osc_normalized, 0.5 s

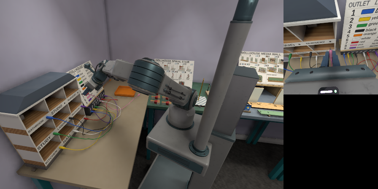R 587 225 1044, 64 26 -72, 37 -93 0, 10. Base. Camera -57 652 1426, 45 -75 -49, -86 -52 2

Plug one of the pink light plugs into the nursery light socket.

[0.144, 0.049, 0.019, 0.000, 0.000, 0.000, 1.00, 0.000, 0.000, 0.000]
